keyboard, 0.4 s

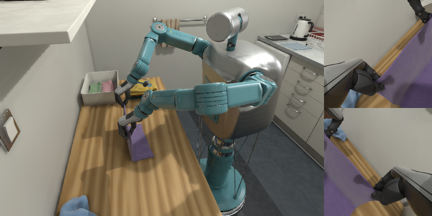R -210 599 912, -5 100 -2, -93 -5 -37, 0, tips 16 41 124, 22 50 125, 4 44 123. L -152 615 686, -5 100 0, 99 5 10, 0, tips 15 -41 124, 22 -51 126, 3 -50 127. Base. Camera 772, 0 56 83, 100 0 0

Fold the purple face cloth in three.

R> d15 f11 w3 k1 j3 L> d15 f10 w4 j3
